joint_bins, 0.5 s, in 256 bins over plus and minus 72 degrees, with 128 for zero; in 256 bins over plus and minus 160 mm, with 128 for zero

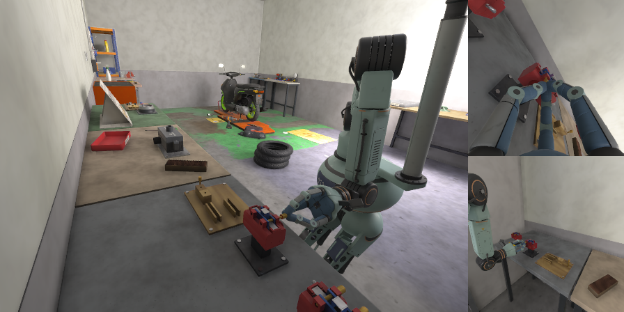R joints -52 48 128 36 -93 55, 427 361 109, 96 28 1, 24 -83 51, 0, tips 0 -5 146, 6 4 147, -5 4 147. Torso joints 285. Base. Camera 658 754 428, -21 -90 -38, -98 21 4

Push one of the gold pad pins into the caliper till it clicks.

132 129 122 124 133 125 84 128 131 125 126 126 124 131 127 123 128 128 128 128
